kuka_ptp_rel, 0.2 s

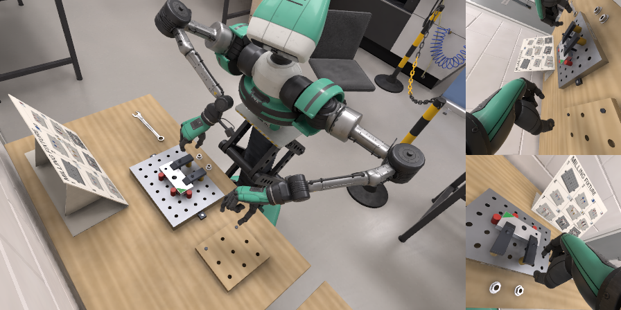R joints 127 19 -119 129 72 -83 121, 376 -41 113, -2 -13 -99, 97 -24 1, 23, tips 15 21 124, 15 73 125, 7 43 74, -10 40 66, -22 39 60. L joints 79 99 -82 129 104 -24 -58, 452 278 150, 57 2 -82, -35 91 -22, 32, tips 15 -14 124, 15 -79 125, 6 -44 74, -10 -40 66, -21 -39 60. Torso joints 274. Base. Camera 850 564 970, -51 -43 -75, -75 64 14

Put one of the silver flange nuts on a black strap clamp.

R: PTP_REL {A1 0.39, A2 3.33, A3 -0.51, A4 2.32, A5 -2.39, A6 4.05, A7 -7.32}
R: GRIP(22.9)
L: PTP_REL {A1 0.01, A2 0.03, A3 -0.01, A4 0.01, A5 0.06, A6 0.01, A7 -0.07}
L: GRIP(32.1)
